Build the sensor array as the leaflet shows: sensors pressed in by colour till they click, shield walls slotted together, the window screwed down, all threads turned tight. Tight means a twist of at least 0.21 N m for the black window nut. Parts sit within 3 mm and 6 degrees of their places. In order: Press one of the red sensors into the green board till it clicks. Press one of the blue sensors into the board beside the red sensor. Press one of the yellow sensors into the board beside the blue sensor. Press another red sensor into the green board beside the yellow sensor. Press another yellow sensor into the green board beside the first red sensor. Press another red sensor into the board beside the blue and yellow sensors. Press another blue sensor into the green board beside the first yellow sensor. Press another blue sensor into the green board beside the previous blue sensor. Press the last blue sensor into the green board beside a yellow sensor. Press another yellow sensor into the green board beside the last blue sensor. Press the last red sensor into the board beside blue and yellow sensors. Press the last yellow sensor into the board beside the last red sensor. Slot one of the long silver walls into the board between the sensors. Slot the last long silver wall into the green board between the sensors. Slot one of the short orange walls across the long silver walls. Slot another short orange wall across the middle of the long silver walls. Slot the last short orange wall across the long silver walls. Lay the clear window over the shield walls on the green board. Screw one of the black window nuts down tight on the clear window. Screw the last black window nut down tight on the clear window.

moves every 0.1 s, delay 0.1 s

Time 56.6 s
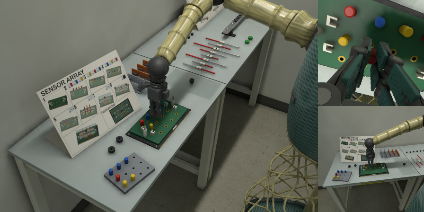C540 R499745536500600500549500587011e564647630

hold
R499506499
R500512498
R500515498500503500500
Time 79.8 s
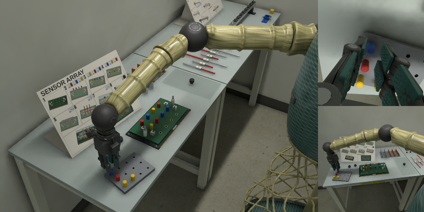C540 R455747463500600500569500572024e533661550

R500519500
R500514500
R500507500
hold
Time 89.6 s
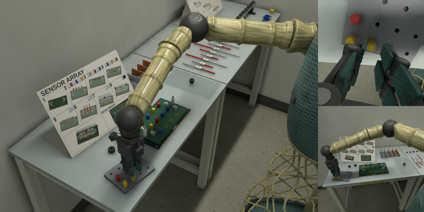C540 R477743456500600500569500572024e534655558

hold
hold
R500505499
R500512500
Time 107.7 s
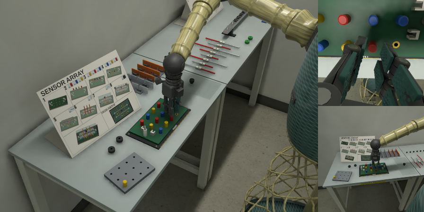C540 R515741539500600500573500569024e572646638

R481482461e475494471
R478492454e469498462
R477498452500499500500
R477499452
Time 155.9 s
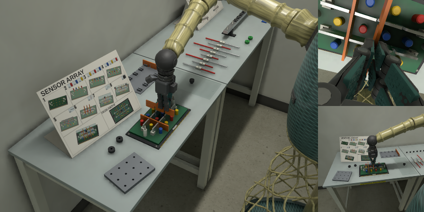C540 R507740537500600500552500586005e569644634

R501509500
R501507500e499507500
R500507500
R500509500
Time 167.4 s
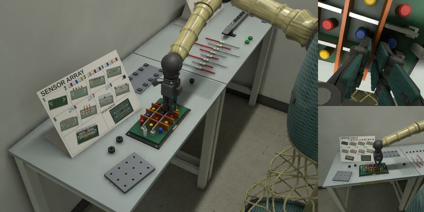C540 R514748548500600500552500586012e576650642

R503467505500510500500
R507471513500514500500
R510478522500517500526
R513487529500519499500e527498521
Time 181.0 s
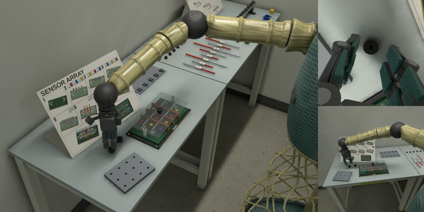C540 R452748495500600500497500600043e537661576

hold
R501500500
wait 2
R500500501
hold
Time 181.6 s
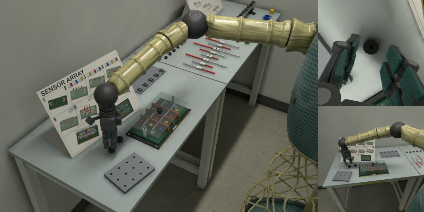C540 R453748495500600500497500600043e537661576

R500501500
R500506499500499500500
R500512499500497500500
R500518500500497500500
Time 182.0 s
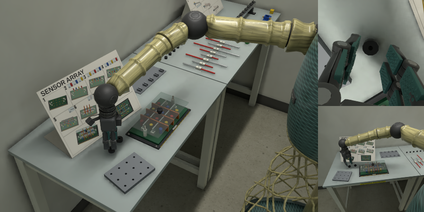C540 R453751495500600500495500600043e537663576

R500521501500498500500
R500519501
R501514500500499500500
R501507499
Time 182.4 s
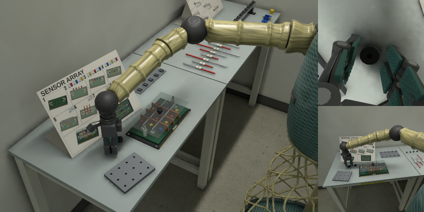C540 R453759495500600500493500600043e536667575

R500502499
hold
R500500500500500500460
R500500500500500500460
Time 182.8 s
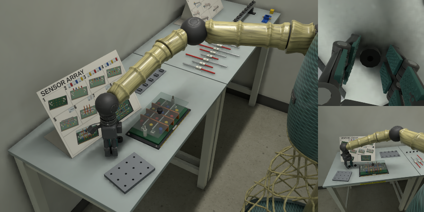C540 R453760495500600500493500600039e536668575

R500499500500500500461
hold
hold
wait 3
R501493500
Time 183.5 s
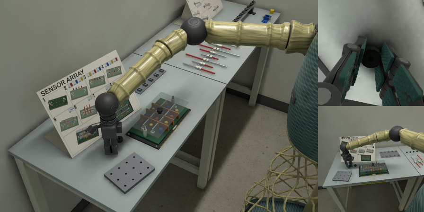C540 R453759495500600500493500600025e536668575

R501484500
R501470500500498500500
R503459502500495500500
R511455507500493500500
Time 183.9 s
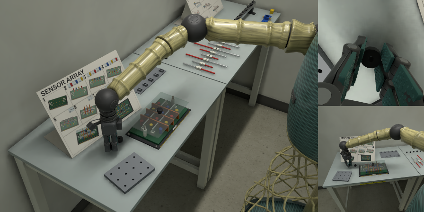C540 R453750495500600500490500600025e537661578

R520458511500492499500
R531470518500491499500
R538482523500490499500
R542493525500490499500
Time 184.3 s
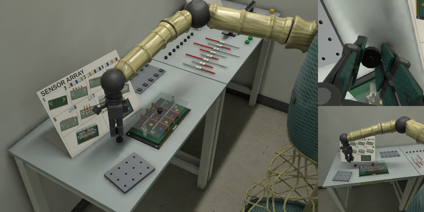C540 R461735500499600500480500598025e540652588

R543499526500490499500
R543505525500491499500e518501540
R538508522500492499500
R526511515500494498500
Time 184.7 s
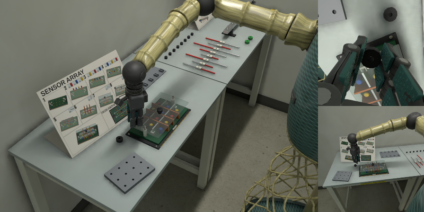C540 R479734511499600500466500594025e548649606

R514513508501496498500
R505509502501498499500
R501503499500499500500
hold
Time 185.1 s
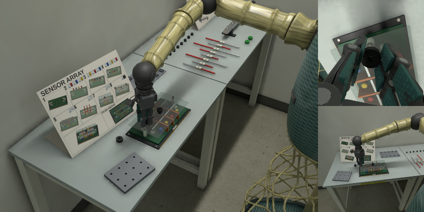C540 R487739515500600500459500591025e551650612

R501500500
hold
hold
hold
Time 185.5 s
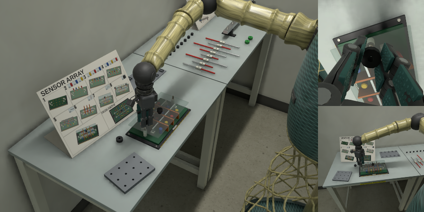C540 R487739515500600500459500591025e552650612

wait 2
R500504499
R500508499
R501508500
R500506500
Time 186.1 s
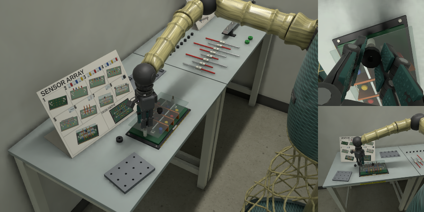C540 R487740515500600500459500591025e551651612

R500505500
R500504500
R500503500
hold
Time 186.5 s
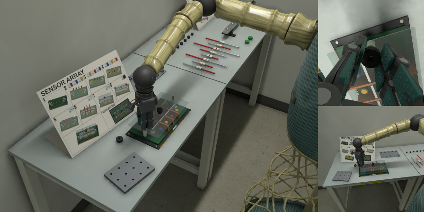C540 R487743515500600500459500591025e551653612

hold
hold
R501502500
R500504500
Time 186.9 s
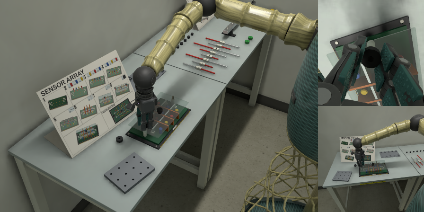C540 R487743515500600500459500591025e551653612

R500504500
R500504500500503500500
R500503500500521500500
R501502501501541500500
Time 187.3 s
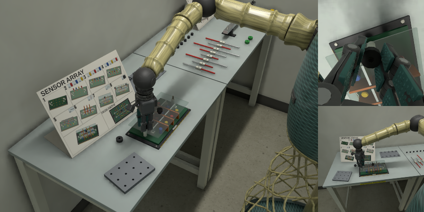C540 R487745515500600500471500596025e551653611

R500502500500550499500
R500502500500551499500e500501500
R501501501500551500500
R501501501500551500500
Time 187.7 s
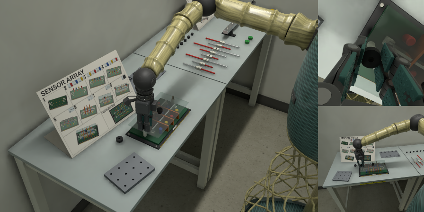C540 R487745515500600500544500590025e551652611

R500501501500551499500
R500501500500551499500
R500501500500552500500
R501501500500552500500e500500500
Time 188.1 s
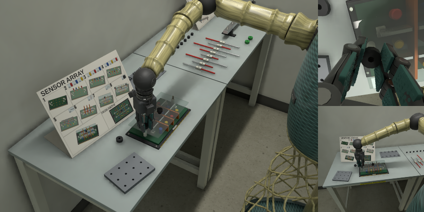C540 R487745515500600500590500543024e550650610

R501501501500551499500
R501501501499551499500
R501501501499551500500
R500501500500551499500
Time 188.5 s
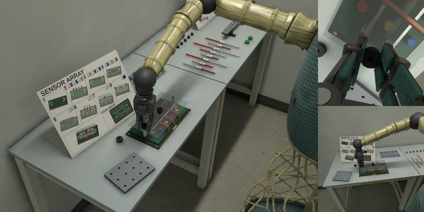C540 R487745515500600500591500459024e550648610

R500501500500551499500
R501501500500551500500
R501501500500551499500
R501501500500551499500e500497499
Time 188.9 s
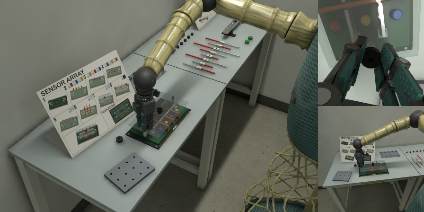C540 R487745515500600500545500411024e550646609

R501501500500551500500
R501501500499551500500
R500501500499551499500
R500501500499551499500
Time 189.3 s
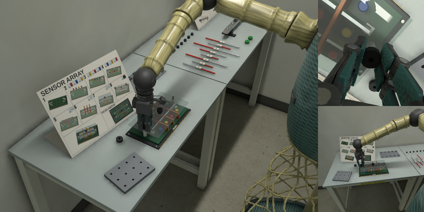C540 R487745515500600500462500408024e550643607

R501500500500551500500e501495500
R501500500500551500500
R501500500500551500500
R501500500500550500500
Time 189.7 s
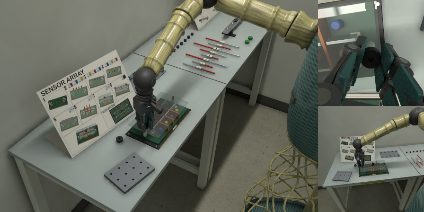C540 R487745515500600500412500452024e550641607

R500500500500550500500
R500500500500536500500
R500500500500515500500
hold
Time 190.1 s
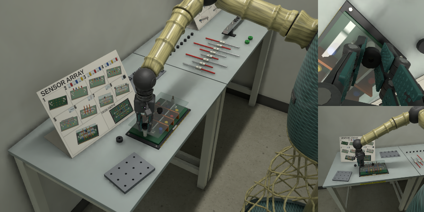C540 R487745515500600500400500510024e550637605

hold
R501500500500500500515
hold
R500500500
hold
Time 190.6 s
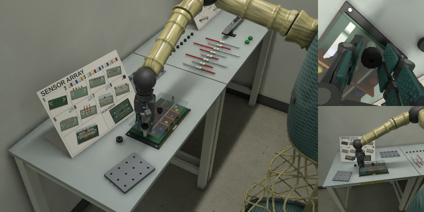C540 R487745515500600500401500511040e550637605

R500500500500493500500
R500500500500474500500
R500500500500457500500
R500499499500450500500e501511506
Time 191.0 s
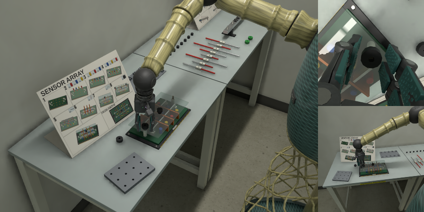C540 R487745515500600500400500493040e550638605

R500500499500449500500
R501500500500448500500
R500500500500448500500
R500500500500449501500
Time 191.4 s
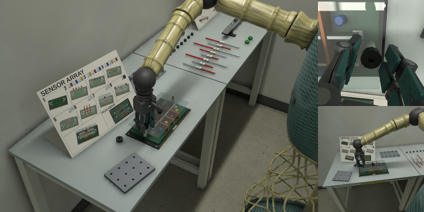C540 R487745515500600500441500419040e550643607

R500500500500449501500
R501500500500449500500
R501500500500449500500e500509503
R500500500500448500500
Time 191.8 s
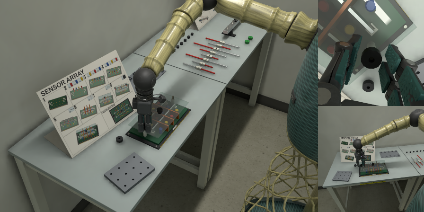C540 R487745515500600500504500400040e550644608

R500500499500448500500
R500500499500449501500
R500500499500449501500
R500500500500449500500e500507502
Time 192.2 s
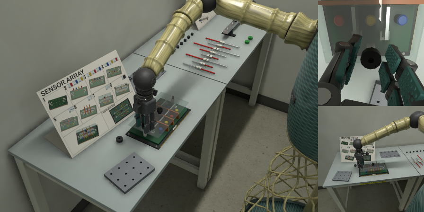C540 R487745515500600500579500439040e550647610

R500500500500449500500
R500500500500449500500
R500499500501448501500
R500500500500448501500e501506503
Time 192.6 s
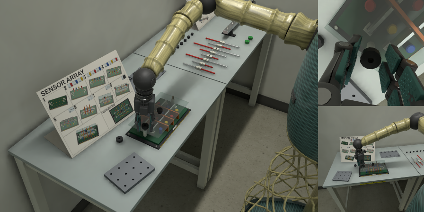C540 R487745515500600500600500503040e550649610

R500500500500449500500
R500500500500449500500
R501500499500449500500
R501500499501449500500
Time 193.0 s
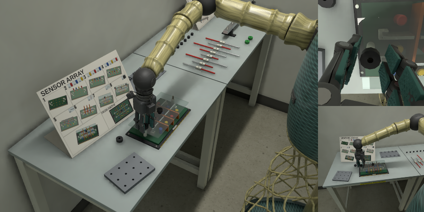C540 R487745515500600500569500572040e551651611

R500500500501448501500e500505501
R500500500500448501500
R500500500500449500500
R500499500500449500500
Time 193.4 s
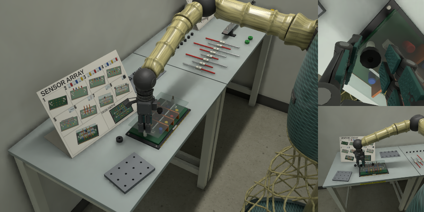C540 R487745515500600500498500600040e551653611

R500499499500455500500
R500500499500474500500
hold
hold
